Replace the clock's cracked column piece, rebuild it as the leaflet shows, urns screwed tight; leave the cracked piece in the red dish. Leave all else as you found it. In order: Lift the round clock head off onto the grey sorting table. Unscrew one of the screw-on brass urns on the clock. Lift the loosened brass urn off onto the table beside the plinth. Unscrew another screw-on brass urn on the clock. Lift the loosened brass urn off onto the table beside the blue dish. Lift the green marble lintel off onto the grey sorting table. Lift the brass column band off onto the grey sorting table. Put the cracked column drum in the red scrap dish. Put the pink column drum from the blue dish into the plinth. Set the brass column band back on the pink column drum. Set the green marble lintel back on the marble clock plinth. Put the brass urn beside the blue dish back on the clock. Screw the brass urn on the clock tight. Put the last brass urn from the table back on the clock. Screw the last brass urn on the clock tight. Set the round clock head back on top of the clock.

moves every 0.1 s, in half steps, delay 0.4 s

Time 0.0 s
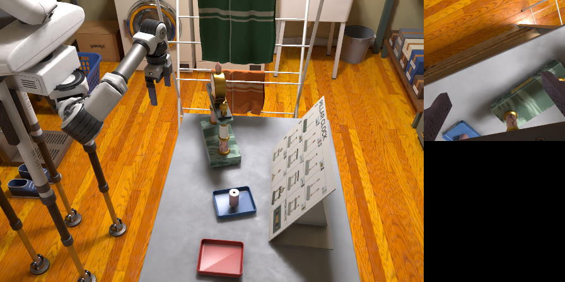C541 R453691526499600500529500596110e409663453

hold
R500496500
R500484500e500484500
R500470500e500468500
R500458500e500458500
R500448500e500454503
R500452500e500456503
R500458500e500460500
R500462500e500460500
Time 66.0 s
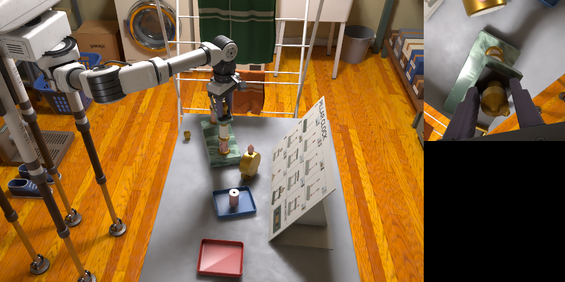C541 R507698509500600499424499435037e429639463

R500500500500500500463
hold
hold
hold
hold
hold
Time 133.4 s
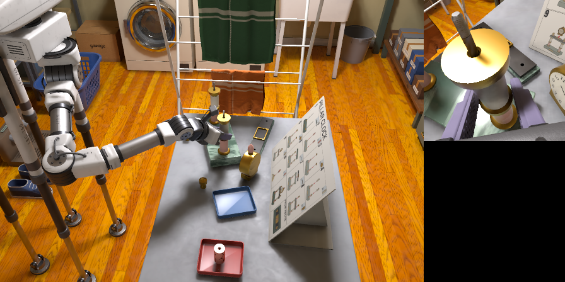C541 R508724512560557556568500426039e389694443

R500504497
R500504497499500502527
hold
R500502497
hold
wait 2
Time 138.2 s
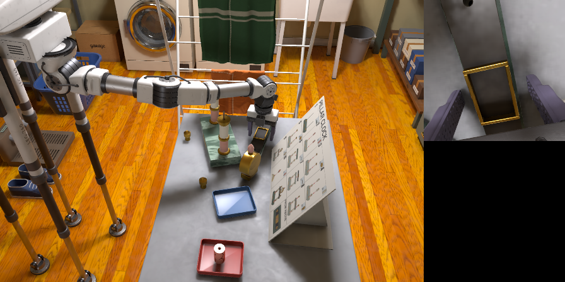C541 R544752537500600500594500465076e461676507

R500500500500500500460
R500500500500500500460
hold
R500500500500500500460
R500500500500500500460
R500500500500500500490
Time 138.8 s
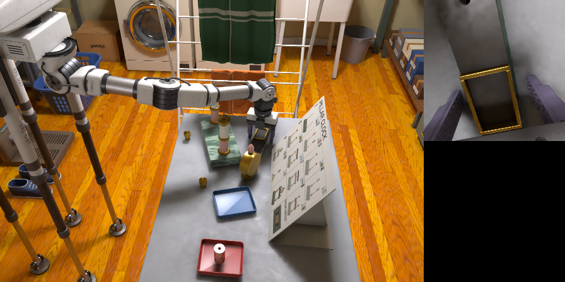C541 R544753537500600500594500465074e461676506

R500500500500500500490
R500500500500500500490
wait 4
R500492500
R500482500
R500462500
R500448500
R500448500
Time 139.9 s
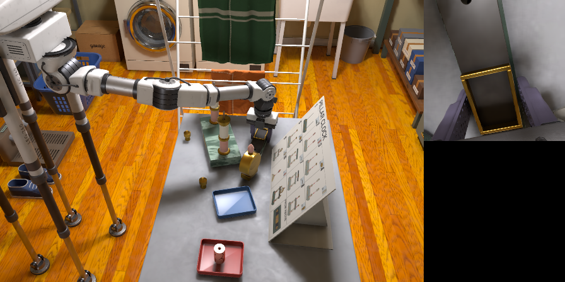C541 R544753537500600500594500465054e461676506

R500466500
R500482500
R500492500
hold
hold
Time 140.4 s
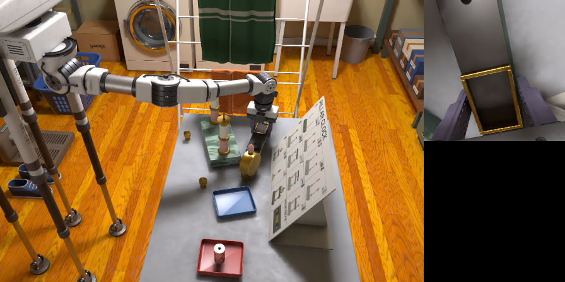C541 R544744537500600500594500465054e461671504

R500482500500498500500
R497462500500494500500
R488432499500486500500
R477410497500478500500
R461400495500474500500
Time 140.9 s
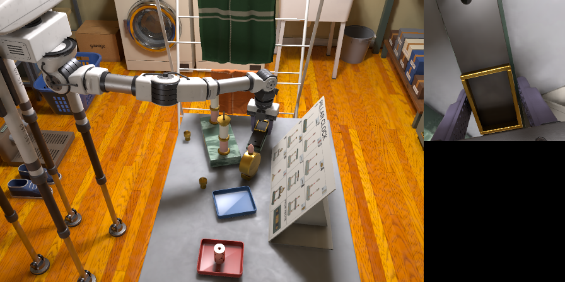C541 R544743537500600500594500465054e461670504

R449398494500474500500
R440402492502472501500
R435406493502472501500
R429410491500472500500
R423414492500472500500
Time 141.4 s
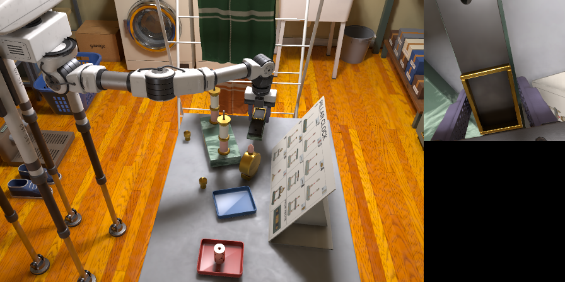C541 R538724537500600500598500482054e456657494

R419418491500472500500
R417424490500474500500
R423438492
R433454492500496503500
R454482495
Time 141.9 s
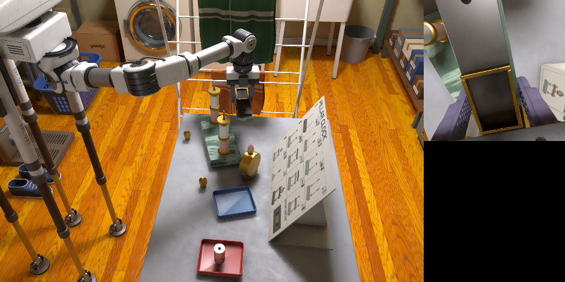C541 R519701535501600500600499508054e445643479

R477504497
R492516501
R497516500
R498508499
R498500499
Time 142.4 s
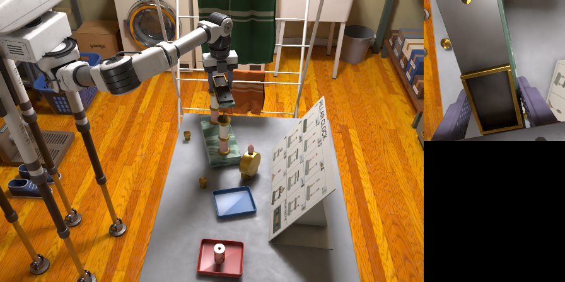C541 R503691532500600500599500517054e436638471

hold
hold
R501502498
R504508495498498499500
R504512495
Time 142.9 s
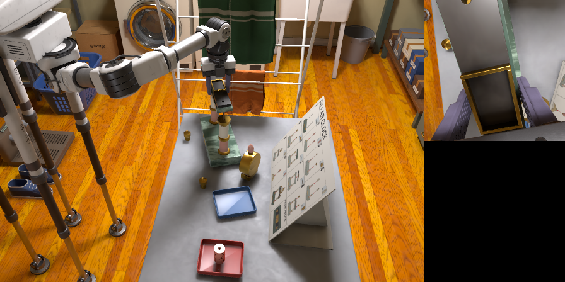C541 R502694532500600500599500517054e436639470

R501512498
R500512500
R499510502
hold
R500498500
hold
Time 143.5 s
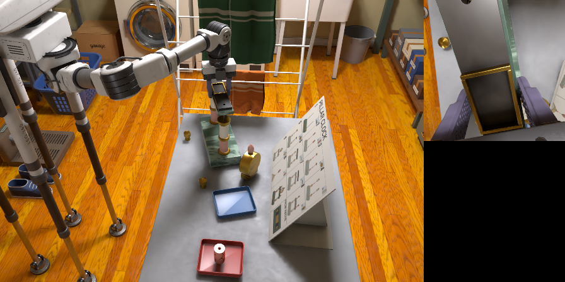C541 R503698532500600499598500518054e437641470

hold
R500500500
R500506500
R500510500501500498500
R500508500
R500504500
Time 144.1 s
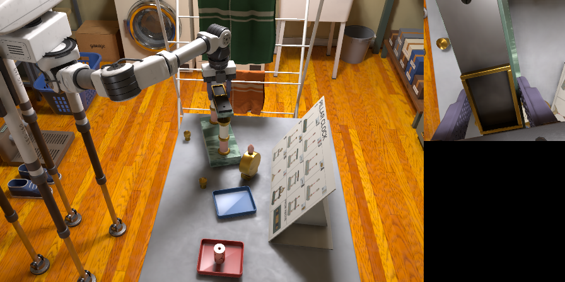C541 R503699532500600499598500518054e437641470

hold
hold
hold
R500506500
R500512500
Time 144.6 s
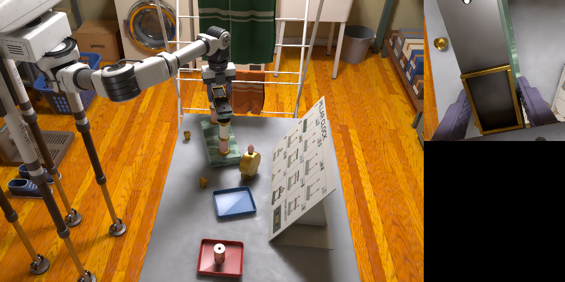C541 R503701532501600498598499518054e437642470

R500516500
R500518500
R500522500
R500526500
hold
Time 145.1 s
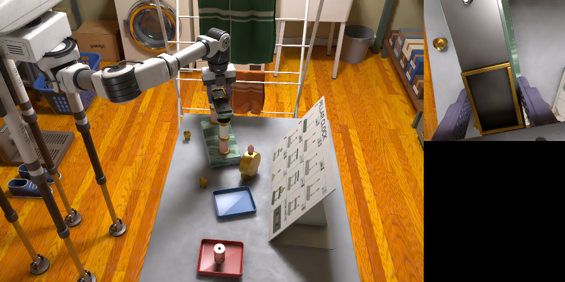C541 R503703532501600499598499518054e437643469

hold
R500516500
R500506500
R500492500
R500476500
R499462502
R499452502
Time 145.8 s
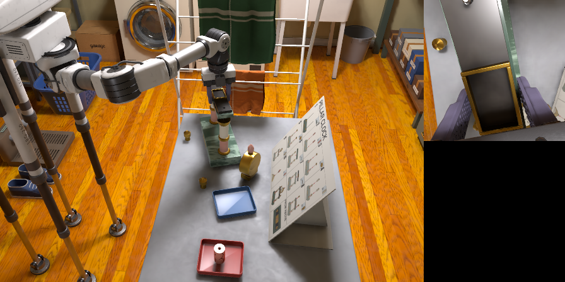C541 R503703532501600499598499518054e437643469

R500462500
R500472500
R498482499
hold
R500494500
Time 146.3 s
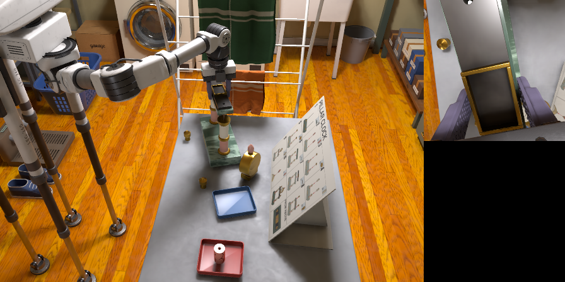C541 R503696532501600500598499517054e436640470

hold
hold
R498496499503500502500
R498498499508500503500
R498498499510500503500
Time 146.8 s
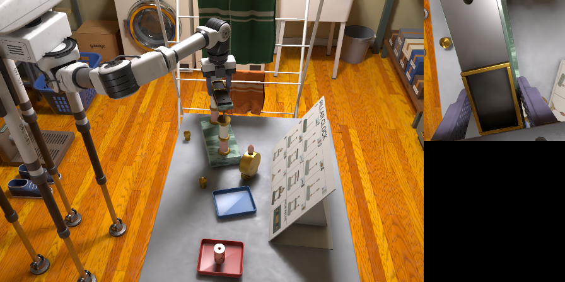C541 R503694532501600500598499517054e436639470

R500498500509502502500
hold
R500496500
hold
hold
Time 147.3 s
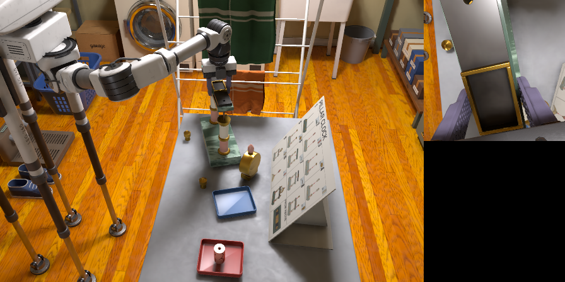C541 R503694532499600505598501517054e436641468

R498502499
R498508499503500500500
R497512500
R497512500
R497512500
R500510500
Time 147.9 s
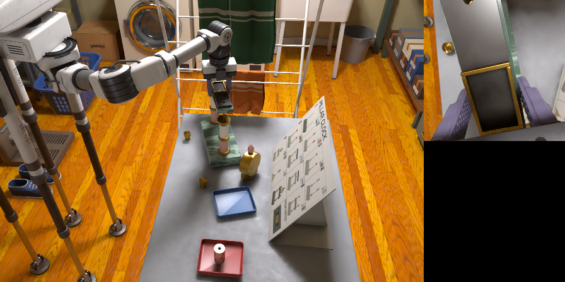C541 R503696531499600507599500517054e435642468

R500504500
hold
hold
hold
hold
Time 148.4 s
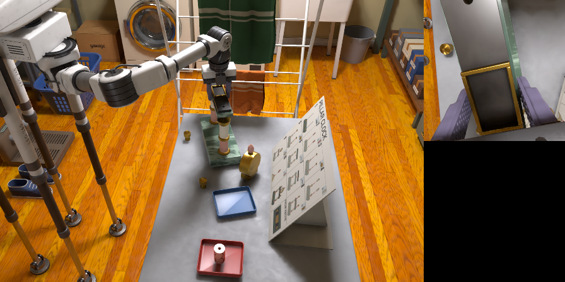C541 R503699532499600507599500517054e435644467

R500502500
R500506500
R498510499
R498510499
hold
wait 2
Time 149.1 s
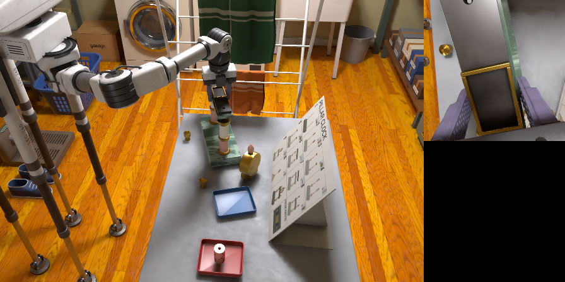C541 R503701532499600508599500517054e436645467

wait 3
R498494499
hold
hold
R498500499
R498506499
R498512499
R498514499
R498512499
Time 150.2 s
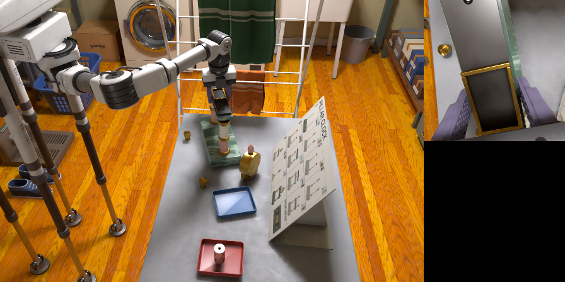C541 R503702532499600507599500517054e436646467

R500510497
R500506497
hold
hold
R498496499
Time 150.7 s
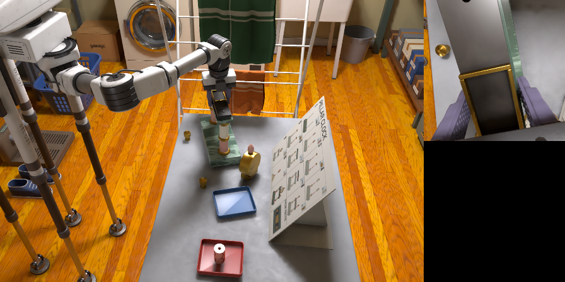C541 R502706532499600508598500517054e436648466

R498490499
R498482499
R500478497
hold
hold
hold
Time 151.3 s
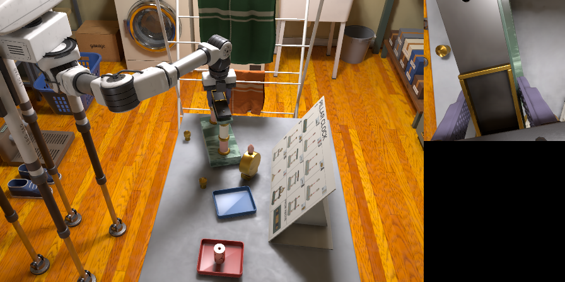C541 R502705532498600508598500517054e436647466

R498494496
R498494493
R499494494
R504494495
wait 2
R504494495
hold
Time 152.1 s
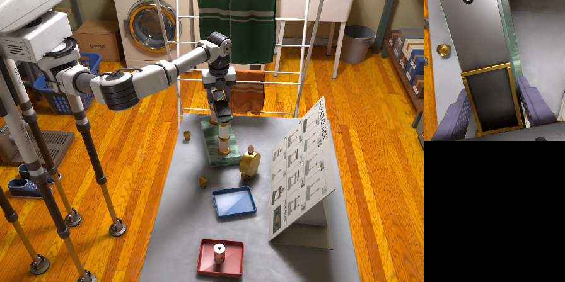C541 R502704532499600508598500517054e436646467

hold
R503494500
R502494501
R498494503
R494496501
R494496501
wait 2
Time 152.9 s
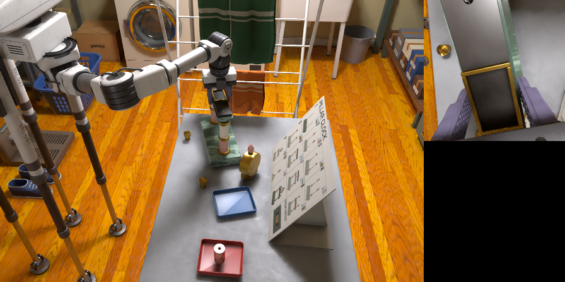C541 R503703532498600507599500517054e436646467

R497494500
R498494499
R500494497
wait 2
R498500499
R498508499
R498514499
R498512499
R498506499
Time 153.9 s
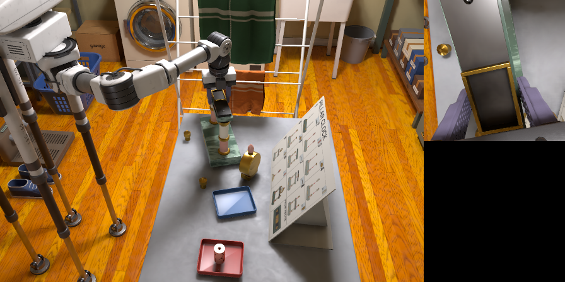C541 R502703532499600507598500517054e436646467

hold
hold
R498496499
R498490499
R498482499
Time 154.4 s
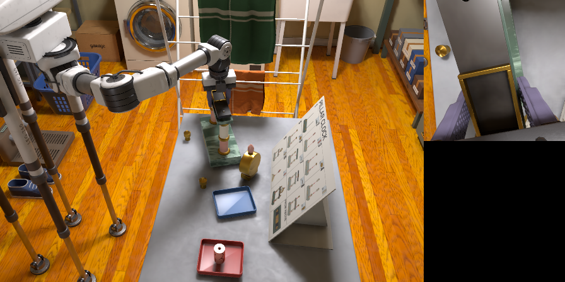C541 R502706532499600508598500517054e436648466

R498478499
hold
hold
hold
R498494496
R496494495
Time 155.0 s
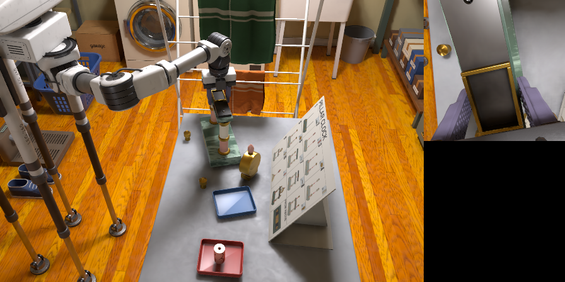C541 R502704532499600508598500517054e436646466

R499496494
R504496495
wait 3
R503494500
R500494503
R496494502
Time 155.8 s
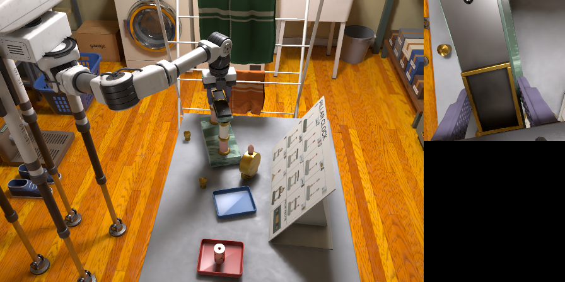C541 R503704532498600508598500517054e436647467

R492496501
hold
hold
R496494499
R500494497
hold
